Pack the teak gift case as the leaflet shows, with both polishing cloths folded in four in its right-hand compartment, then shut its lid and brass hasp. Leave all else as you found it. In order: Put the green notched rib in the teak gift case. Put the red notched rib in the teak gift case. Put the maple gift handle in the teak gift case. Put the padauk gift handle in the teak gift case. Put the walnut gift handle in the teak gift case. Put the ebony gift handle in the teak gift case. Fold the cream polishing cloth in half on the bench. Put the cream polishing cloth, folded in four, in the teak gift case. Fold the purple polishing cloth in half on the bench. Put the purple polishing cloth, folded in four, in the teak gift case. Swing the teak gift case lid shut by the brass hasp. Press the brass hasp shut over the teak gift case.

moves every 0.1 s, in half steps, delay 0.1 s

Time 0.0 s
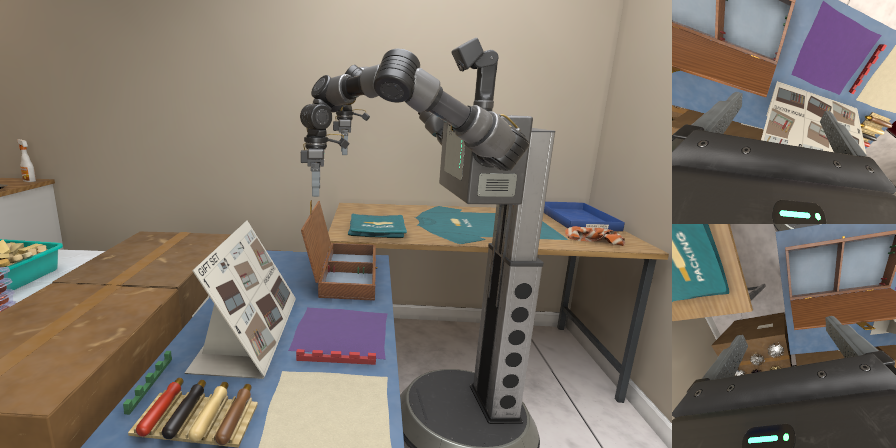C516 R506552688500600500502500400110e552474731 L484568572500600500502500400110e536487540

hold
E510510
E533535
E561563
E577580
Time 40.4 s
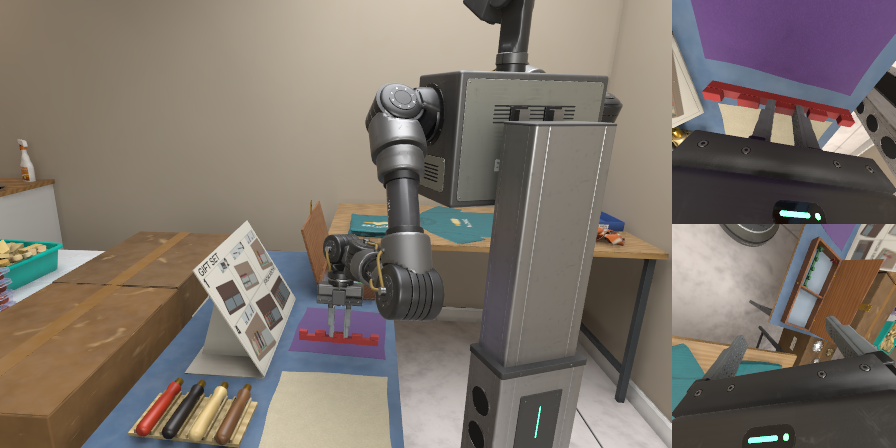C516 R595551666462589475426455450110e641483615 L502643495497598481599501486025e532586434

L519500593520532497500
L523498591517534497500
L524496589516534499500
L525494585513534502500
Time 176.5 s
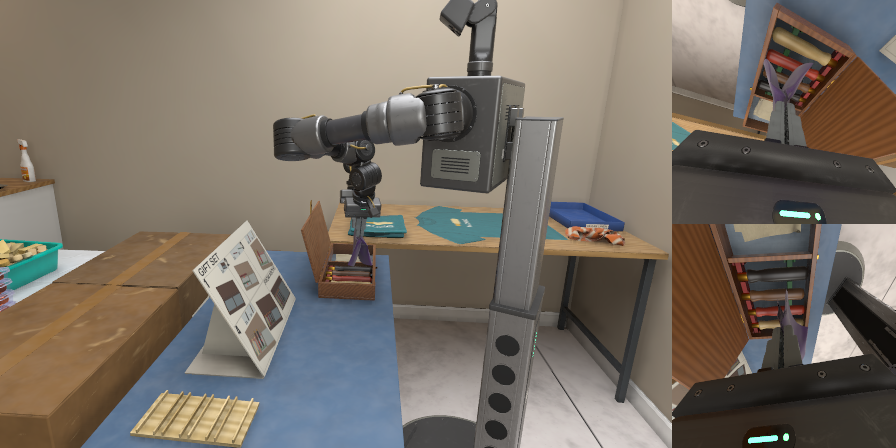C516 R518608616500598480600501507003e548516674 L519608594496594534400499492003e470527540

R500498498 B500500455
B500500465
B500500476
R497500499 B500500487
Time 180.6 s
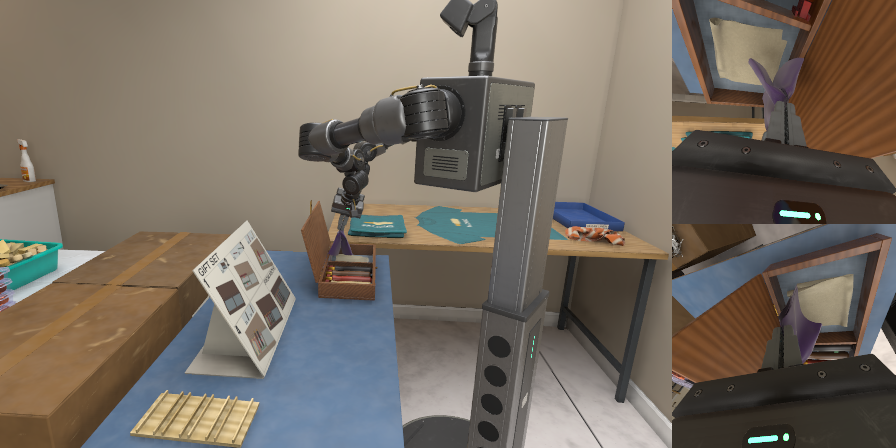C516 R505620670471594481595526486003e579525688 L503620648476589540403475498003e484533576

R480530499 L470524500
R501534497e495516493 L497526499e506510500
R525530498501500497500 L531516497501500497500e508508506
R542520500501500496500 L556502497500502494500e512506509
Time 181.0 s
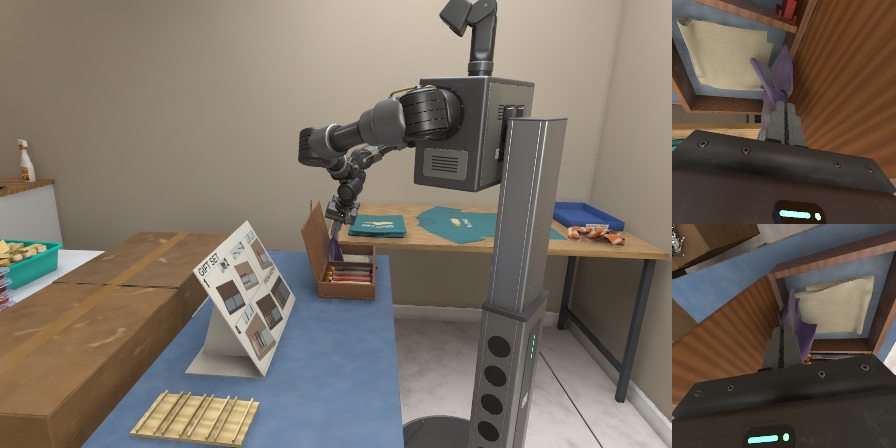C516 R500627669470593481595528486003e576530684 L497626648474588539404473497003e484535575

R552518496499498492500 L569498497499504490500e515506512
R553520494500498487500 L569502497498506488500
R553524494499498485500 L560510496498506488500
R550528493499496485500 L554518496499506485500
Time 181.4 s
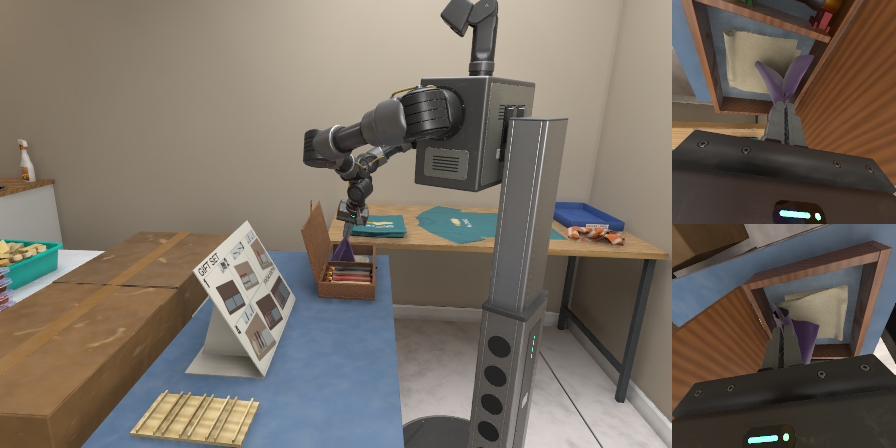C516 R509631669474595481596524486003e579531686 L509626648479589540402478499003e487537577

R547536494498496484500 L554526496499506485500
R545540495498496484500 L552530496499506485500
R541542496498496484500 L547538496499506485500
R537544497499496485500 L538544495498506484500
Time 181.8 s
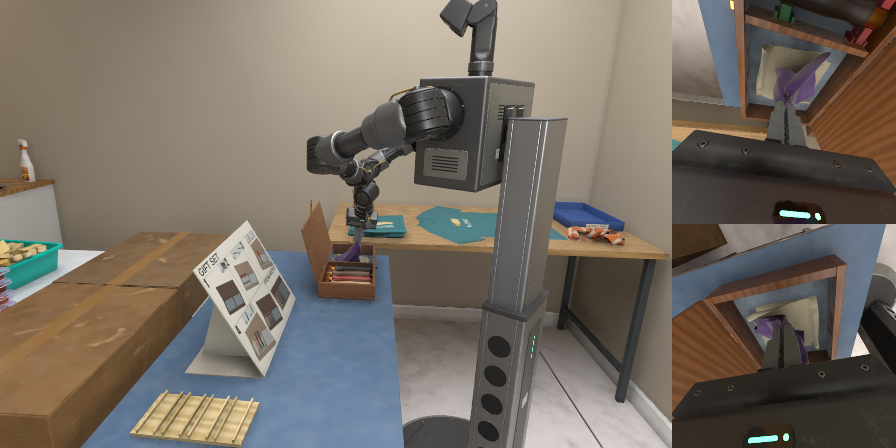C516 R520639667487597479599511489003e580534686 L522631647491592539401489504003e489542577

R532546499501496485500 L530554494498508484500e509532488
R526542501501496485500 L521560494499508485500e510534488
R518534502500498487500 L509558495500504489500e510534488
R511524500 L499552496
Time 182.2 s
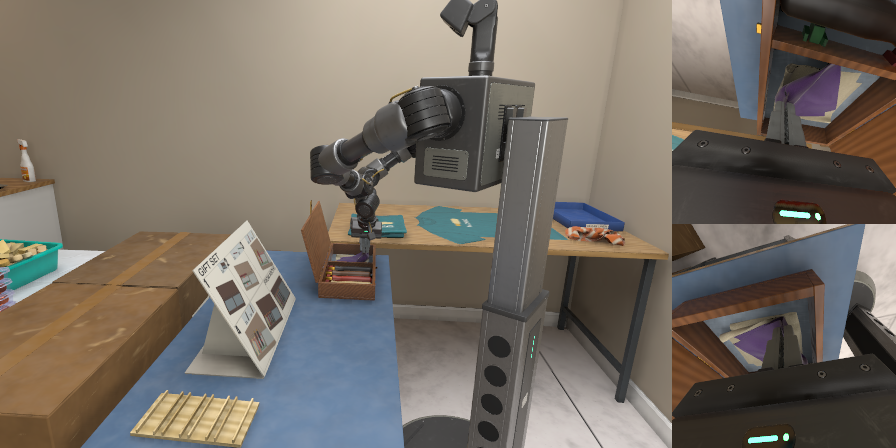C516 R528648667498598478600500492003e576540681 L528642646504592538400500509003e492549575

R505514502 L493538498
R503508501 L496524499500502500500
R500504500 L497510499
hold
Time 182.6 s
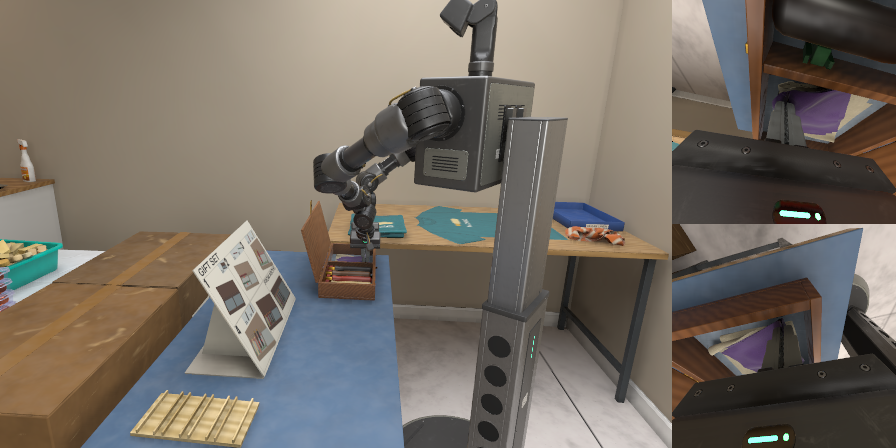C516 R529652667501598478600497492003e575542679 L528651646506592538401503510003e494555574

hold
R500498500
hold
R500498500500500500518 L500500500500500500519
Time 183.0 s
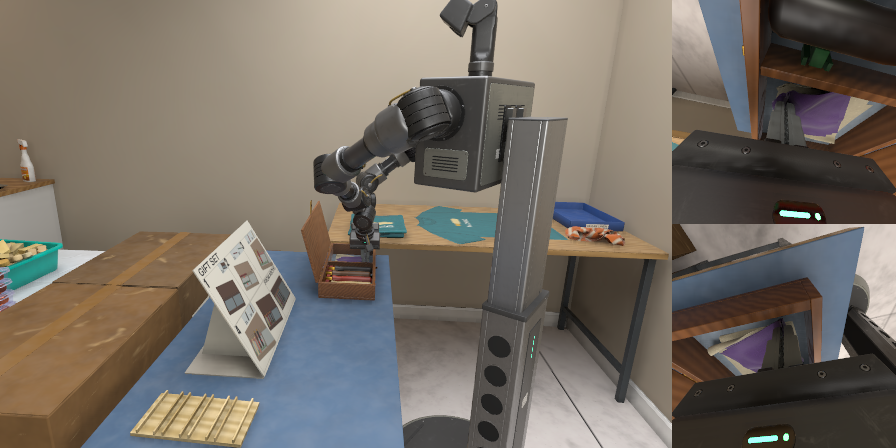C516 R529652667501598478600497492003e575543679 L528651646506592538401503510003e494555574

R500500500
hold
hold
R500496500 L500498500
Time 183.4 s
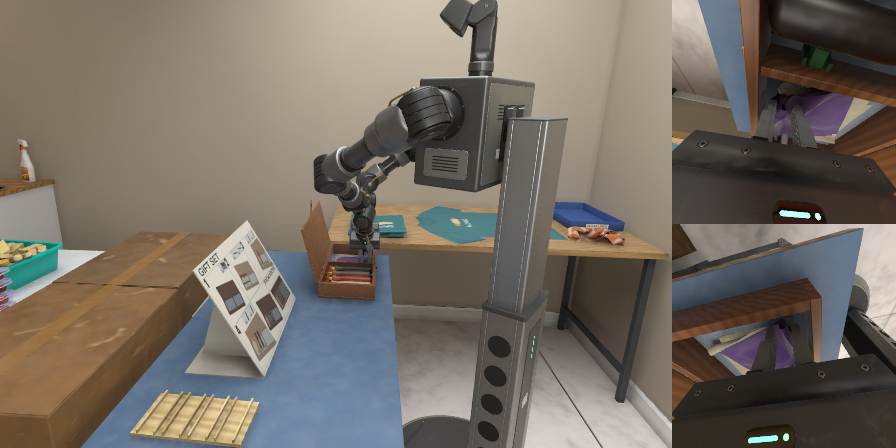C516 R529652667501598478600497492021e575543679 L528651646506592538401503510022e494555574

R500484500 L500484500501498502500
R500466500501500502500 L497466499
R499446504499502504500 L495446493501498502500
R498432511499504504529 L491434482499498504500e464458496
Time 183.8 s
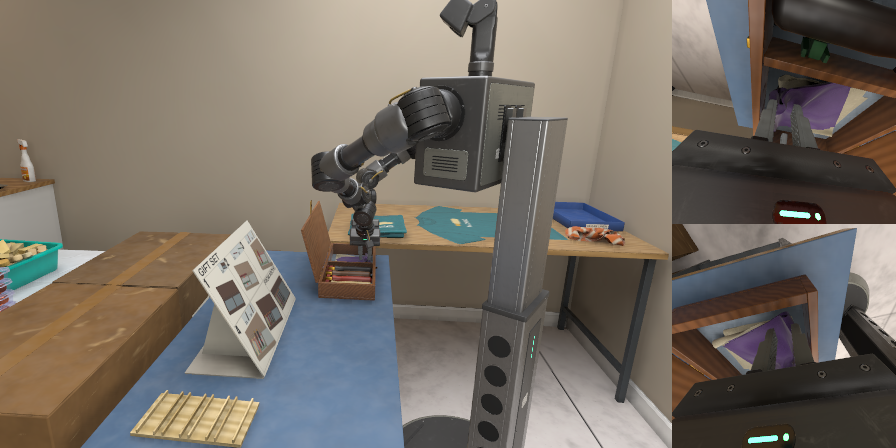C516 R529647668500598478600498492021e576540681 L527647645505592539400502509022e493553573

R493420509497512503500e520444533 L483430459498496505500e452452485
R489416500494522502500 L474440433496492506500e446460468
R486432478491536503500 L463462413496488508500e449474459
R486450456489548504500 L458484400495484510500e457486456
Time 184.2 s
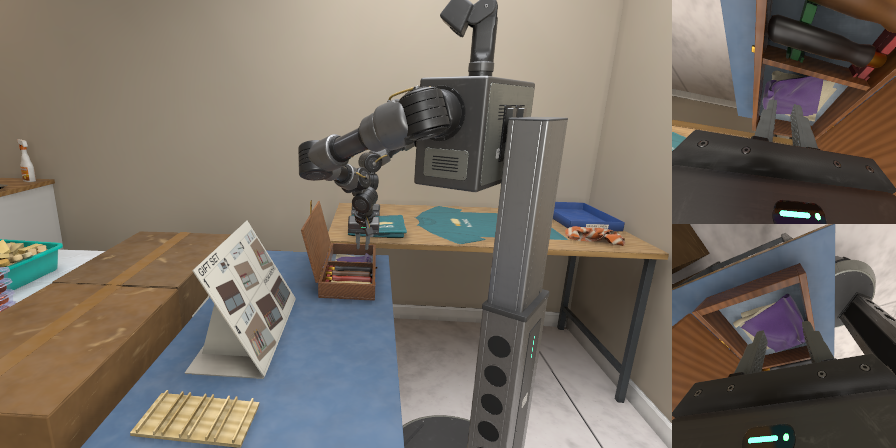C516 R527631669494597476598501480050e581529688 L523633635500593538400498505022e483544570

R486458443487554505500 L457496397493484511500
R484456442487554507500 L459498398491484510500
R480454443488556508500 L460498395492482507500
R475452447488556508500 L463498396493484505500e467494448
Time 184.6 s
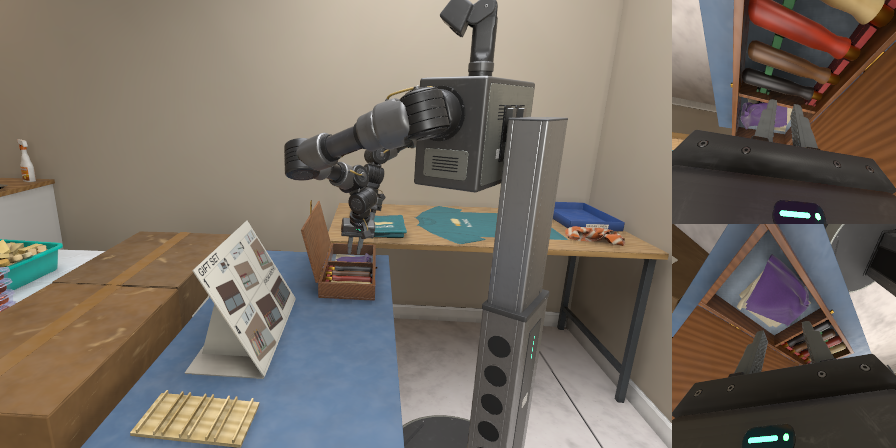C516 R524621657480594473583502444050e589529693 L514631614489594533401490493022e475542560

R470452451488554508500 L465498396496486499500e461494433
R464450453489554510500 L465498396498486494500e456494412
R452444455490556512500 L466500393500488487500e454496383
R440440458490554512500 L464498400501490485500
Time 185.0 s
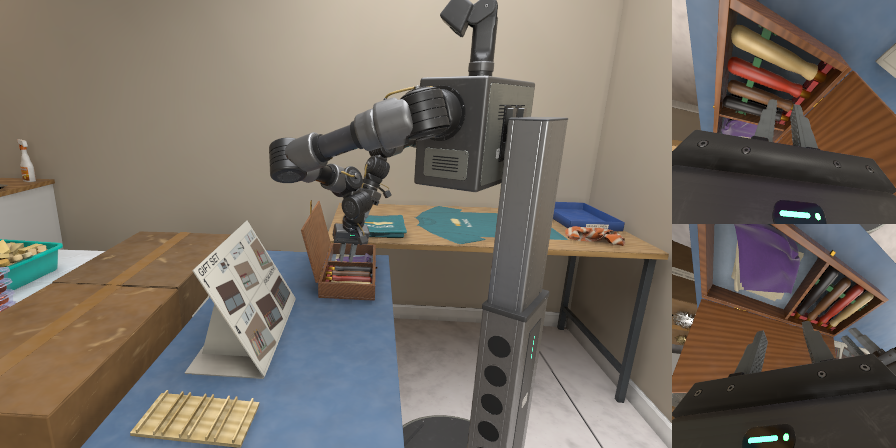C516 R517611647463590478553501415050e593530694 L507631592487595530402492483022e466542545

R430436459492550513500 L453500404499490485500
R423434464495546515500e441480472 L441502413498490488500
R418436466495540517500e435476466 L430506423495492493500
R417440470498536518500 L423508432494492496500
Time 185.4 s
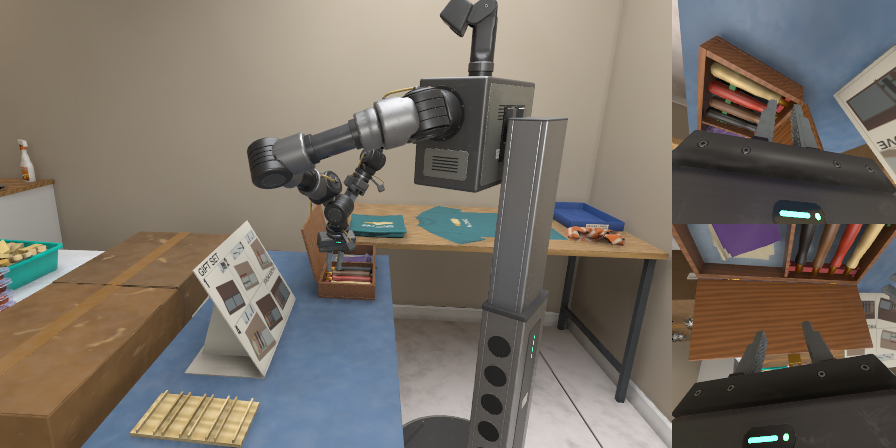C516 R502597639448585489520500402050e584528690 L496631572494596528403501475022e459539515

R425444474499534515500 L422508443493494498500
R437450478500530513500 L430508453492494501500
R452462483500522511500 L445508464494496500500e499480468
R466474489501516508500 L459506474496496499500
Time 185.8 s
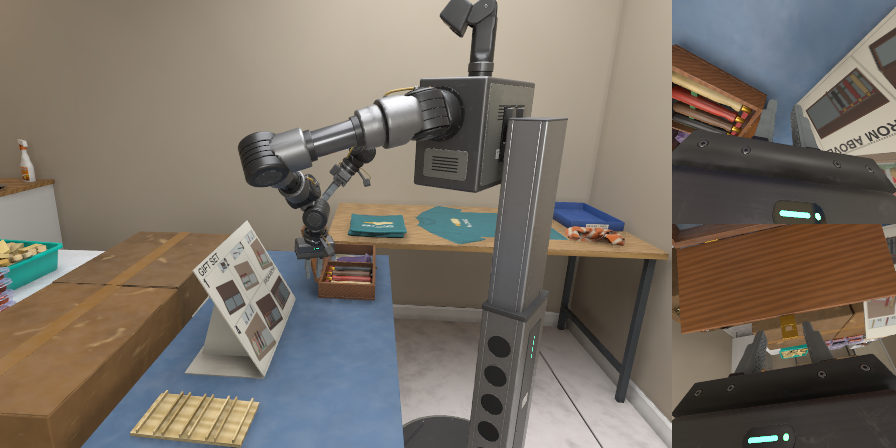C516 R486586633438578502497500400050e570524681 L480633561494597523404501471022e458535498

R483486495 L479502488
R493494498501502502500
R498498501
hold
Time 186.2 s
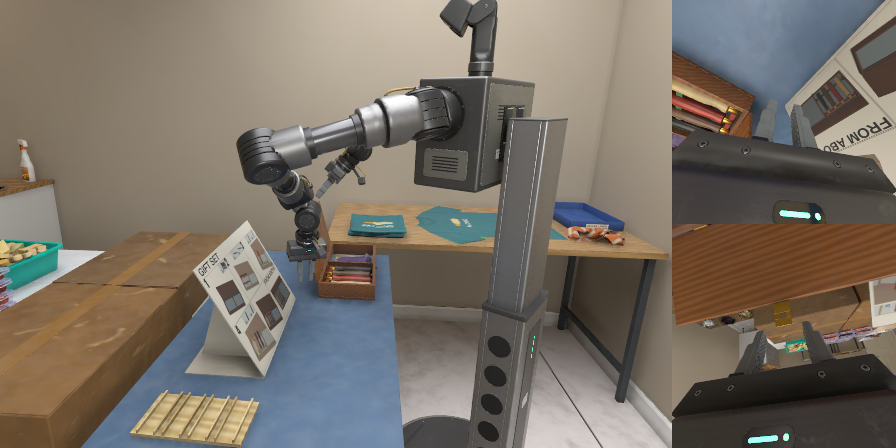C516 R483583632436577506492500400050e566522677 L476633558494597522405501470022e458533495

hold
hold
R492510501500500500497
R482520502
R473532503
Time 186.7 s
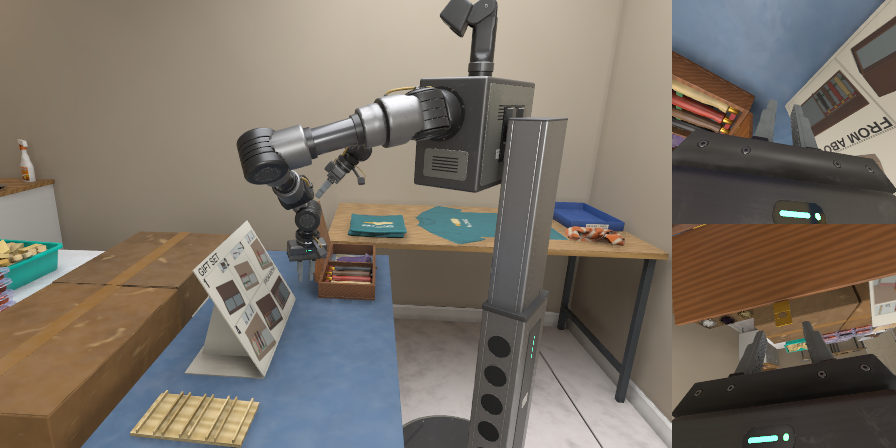C516 R482584632436577505492500400050e565523677 L476633558494597522405500470022e458533495

R469536503500500500497
R471534502
R477526502e495514491
R490514501e496502495
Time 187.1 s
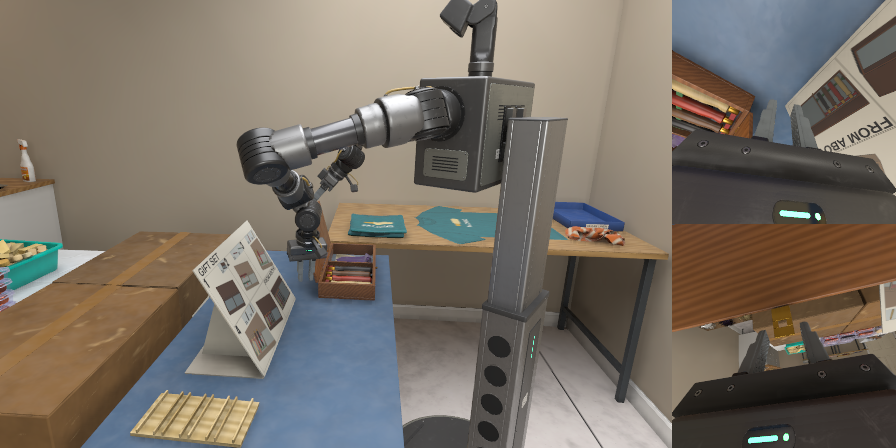C516 R476591633436577505492500400044e564528674 L476633558494597522405500470022e458533495

hold
hold
R500500500501500502497
R500500500
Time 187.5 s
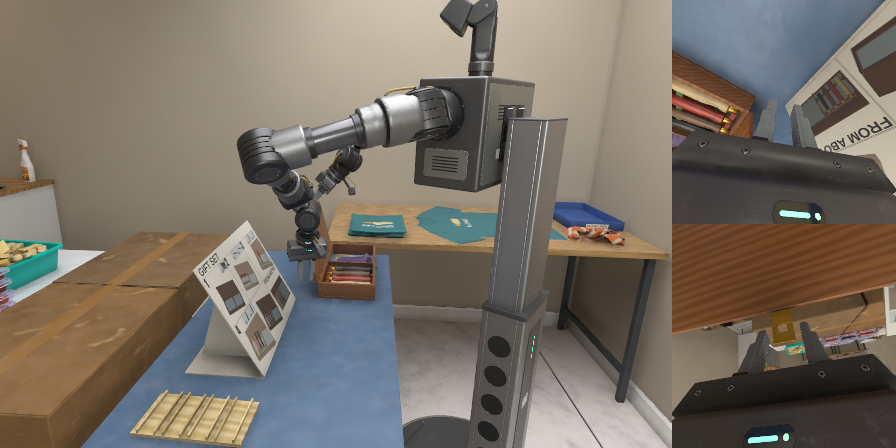C516 R475593633436577505492500400044e563528673 L476633558494597522405500470022e458533495

L499500498
R500498500500500500497
hold
R500500500500500500497
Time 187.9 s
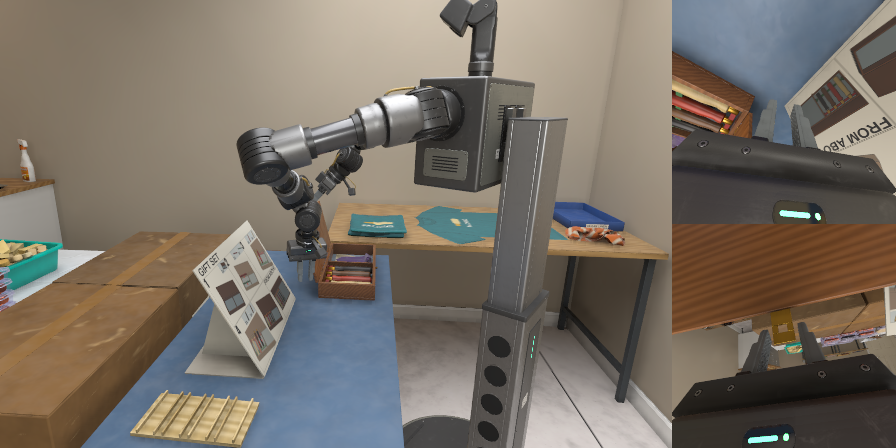C516 R474593633436576506492500400038e563528673 L476633558494597522405500470022e458533494

hold
R501500502500500500497
hold
R502498499500500500497
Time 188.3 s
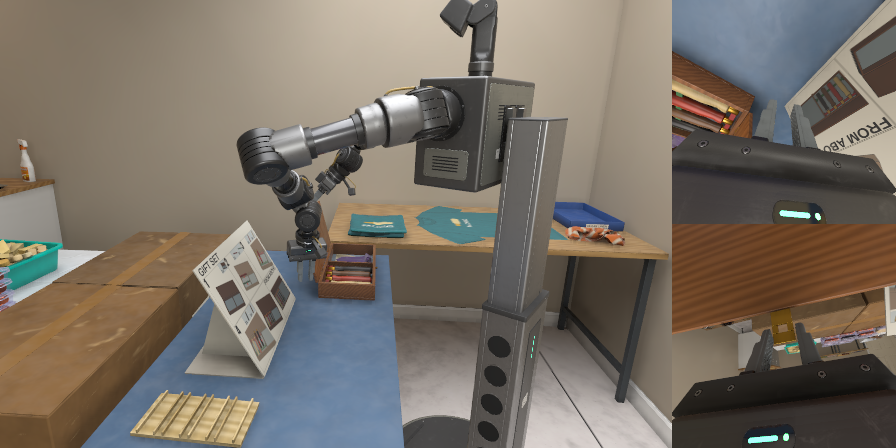C516 R474593633436576506492500400032e563528673 L476633558494597522405500470022e458533494

hold
R500500500500500500497
hold
R501500502500500500497
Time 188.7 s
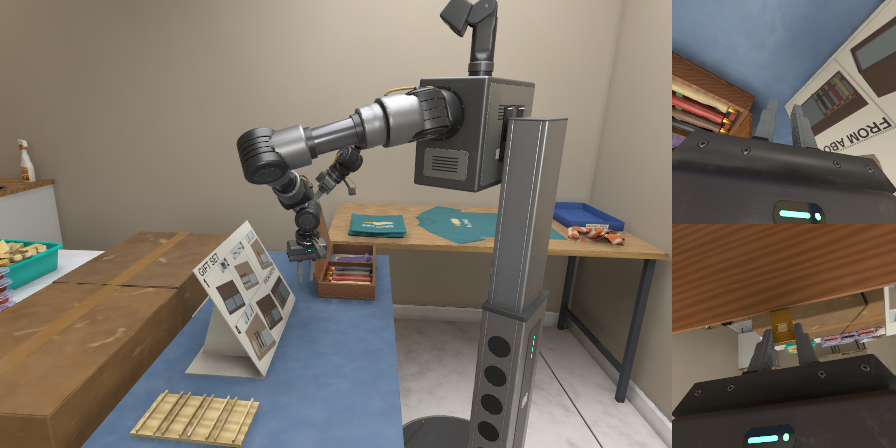C516 R475592633436576506492500400028e563528673 L476633558494597522405500470022e458533494

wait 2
R503500501
R519500500499500498500
R537498497498500494500
R563500497499500492500
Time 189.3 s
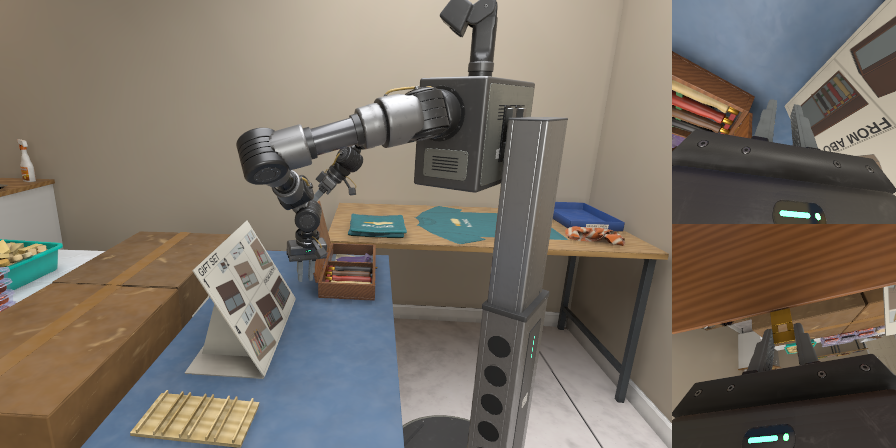C516 R476592633436576506492500400028e564528674 L476633558494597522405500470022e458533494

R581502495499500490500
R595510494499500485500e521492522
R599518492498500484500e517490517
R599528492498500484500e519500517
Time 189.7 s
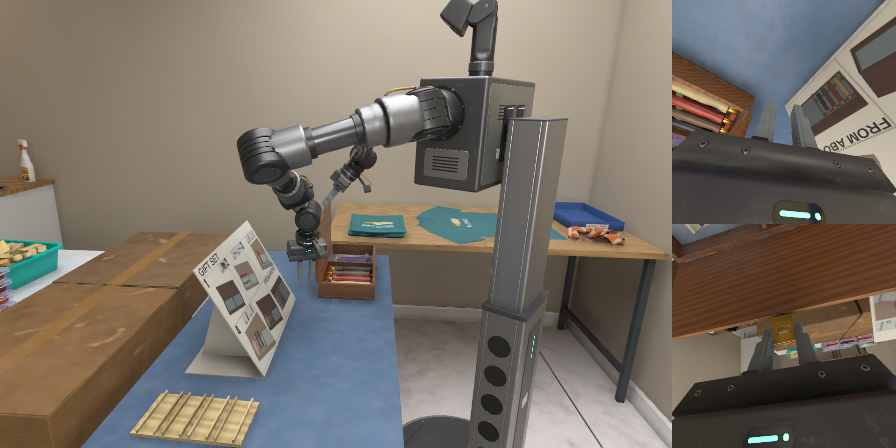C516 R491591632440580505491500400028e568527679 L476633558494597522405500470022e458533494

R599538492498500484500e518508515
R594546494498500484500e517512511
R591554493498500482500e509500507
R587560494498500482500e510506503
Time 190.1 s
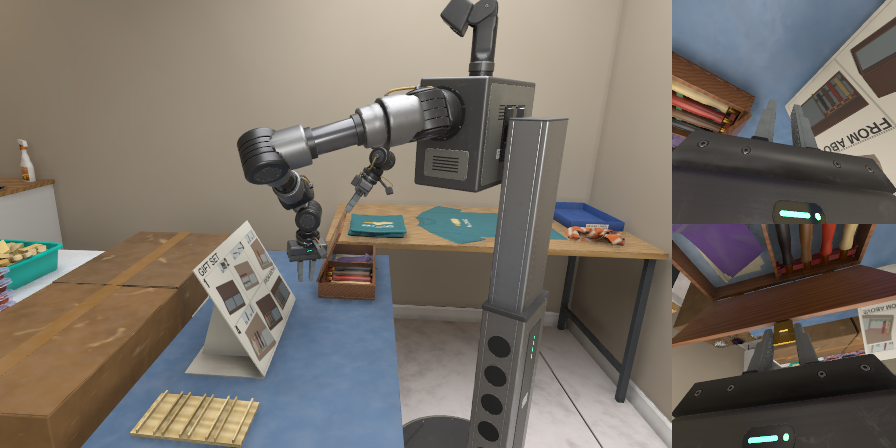C516 R511597630448585504491500400028e572528682 L476633558494597522405500470022e458533495

R579566495498498484500e517526505
R573574495499500485500
R566578495499500485500 L501500502
R560586496498500484500
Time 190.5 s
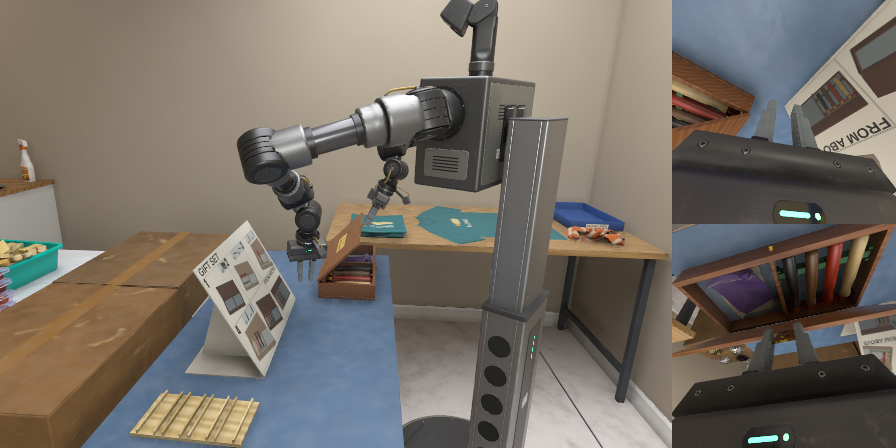C516 R528610628458590504492500400028e575532683 L476633558494597522405500470022e458533494

R550588497498500484500
R539586497497500486500
R529582498498500488500
R521570499499500490500
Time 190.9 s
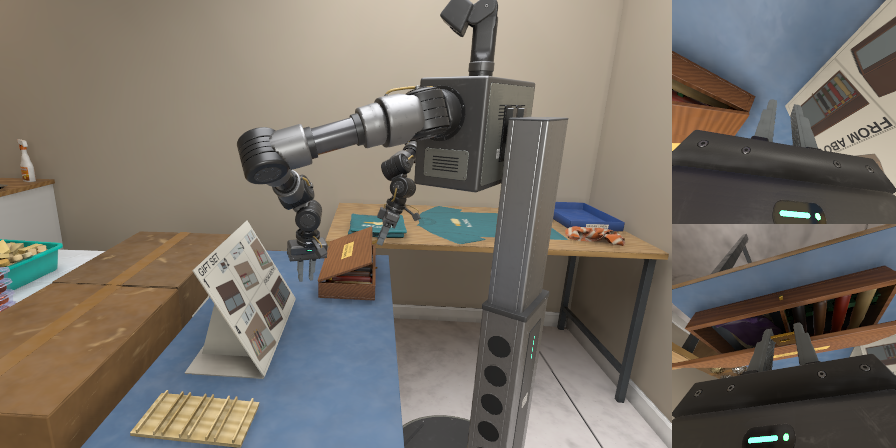C516 R540628628467594503491500400028e582546682 L476633558494597522405500470022e458533495

R513556500499500492500
R508548499501500491500
R504548501501500491500
R498548501500500494500
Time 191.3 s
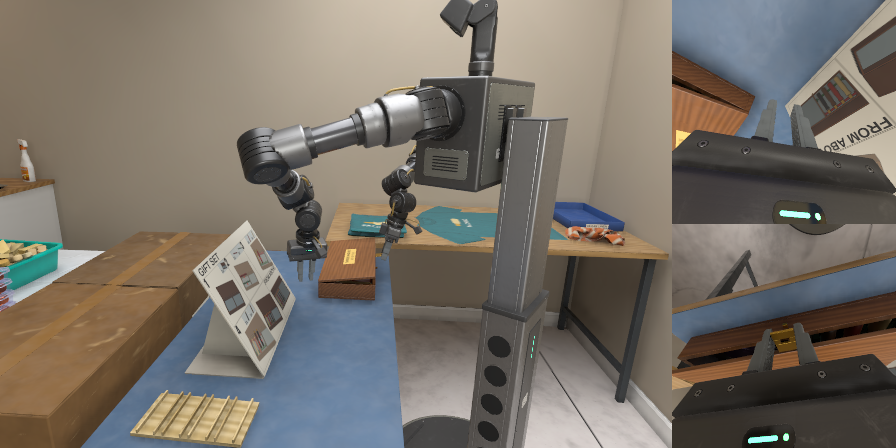C516 R543642627473596502491500400028e586554680 L476633558494597522405500470022e458533495

R494546502498500494500
R488540502
R486536503501500496500
R492524501
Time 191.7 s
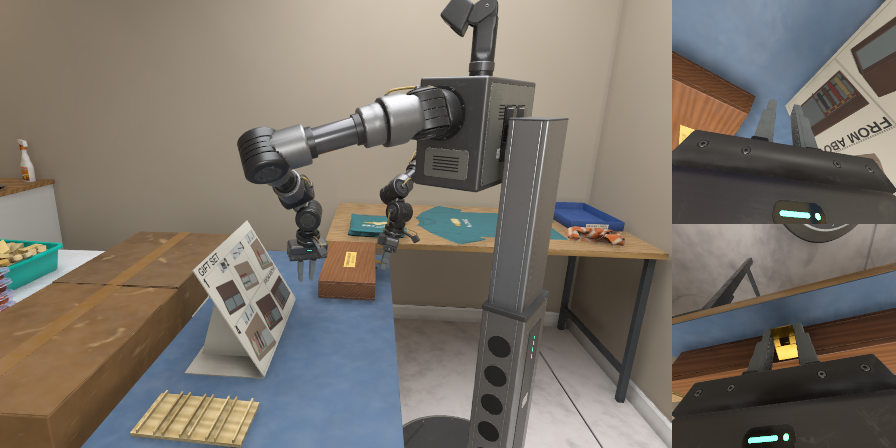C516 R542651627477597502491500400028e587559677 L477633558493597522405500470022e458533495

hold
hold
hold
hold
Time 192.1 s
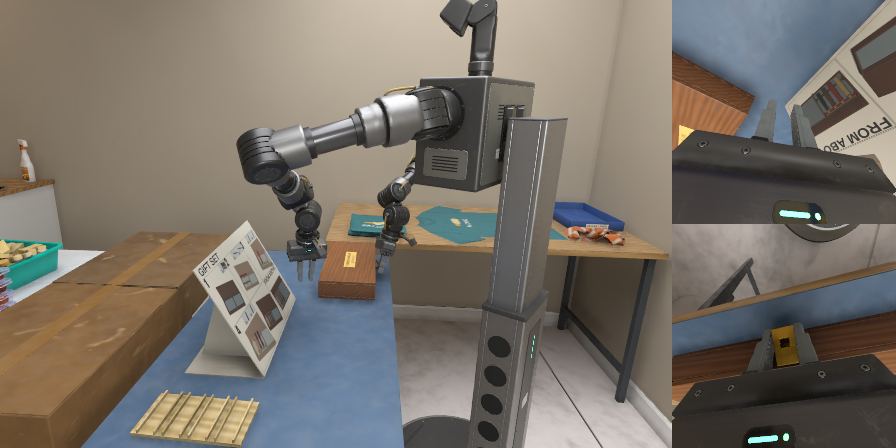C516 R541653628478598502491500400028e586560676 L476633558494597522405500470022e458533495

R504504499500500500512
hold
hold
hold
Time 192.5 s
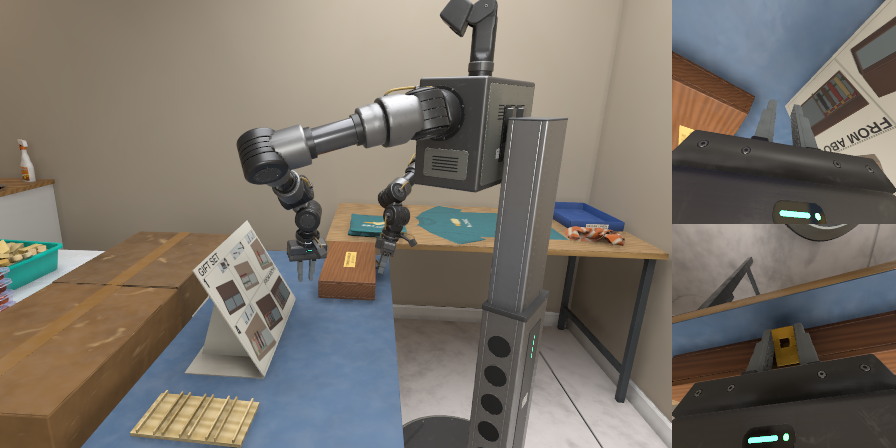C516 R541653628477597502491500400029e586560676 L476633558494597522405500470022e458533495

R500500500
hold
R506498500
R516498498
R528498496
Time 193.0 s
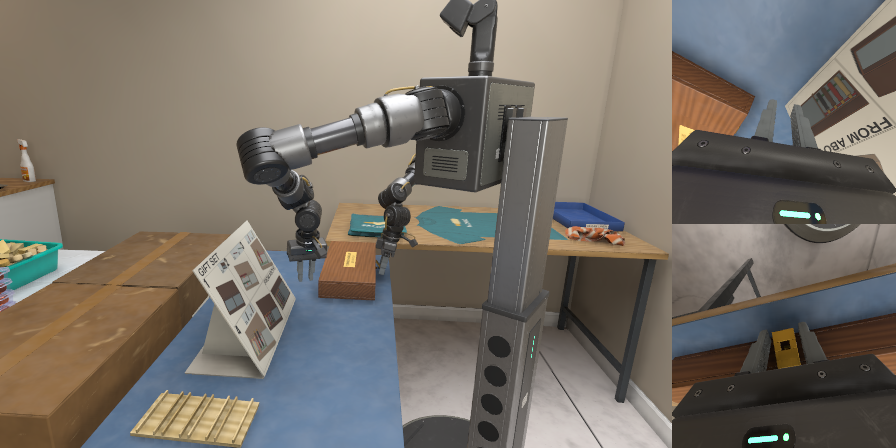C516 R541654627478598502491500400040e587561676 L476633558494597522405500470022e458533495

R537498495
R537498497
R532498499e514498510
R521498499
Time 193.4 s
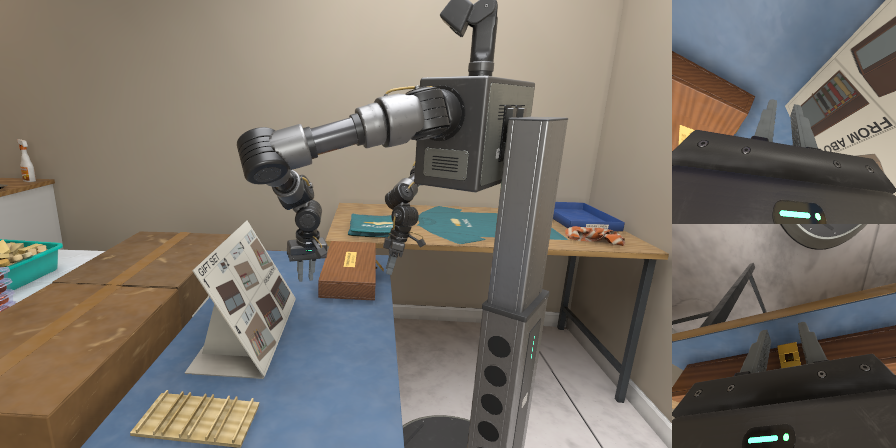C516 R549653627478598502491500400040e591562678 L476633558494597522405500470022e458533495

hold
hold
R500500500499500498476
hold
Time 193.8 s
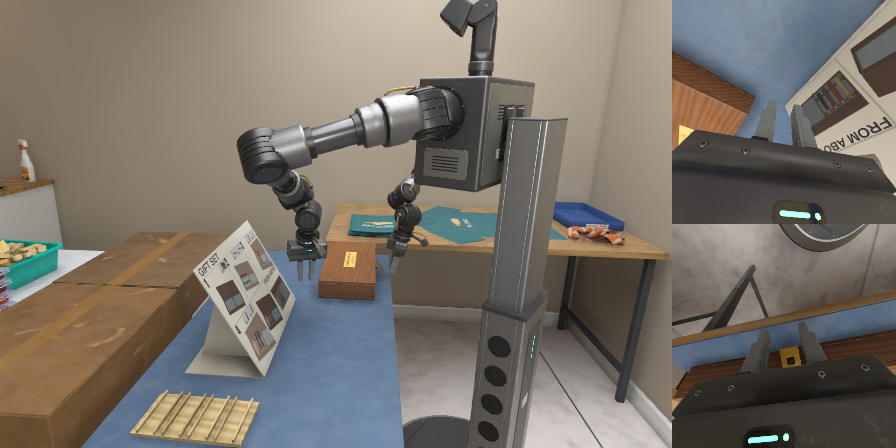C516 R551653627478598502491500400040e592561679 L476633558494597522405500470022e458533495

hold
hold
R498500501
R487500500
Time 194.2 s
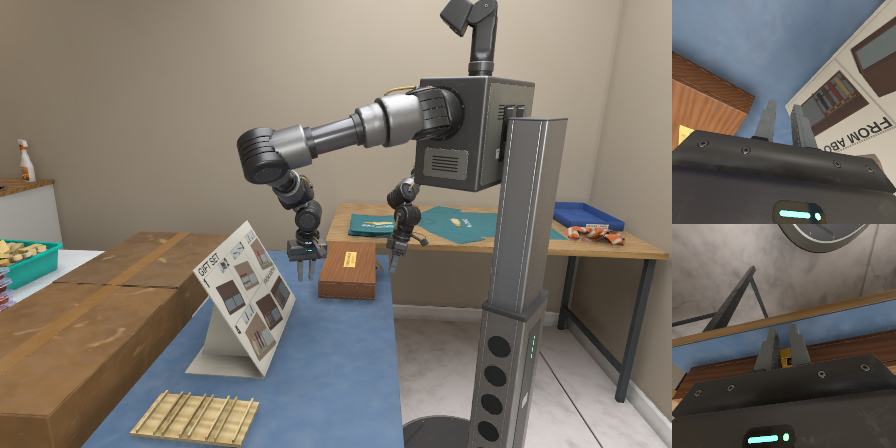C516 R551653627479598502491500400016e591561679 L476633558494597522405500470022e458533495

R475500502
R467500503
R467500501
R468500501
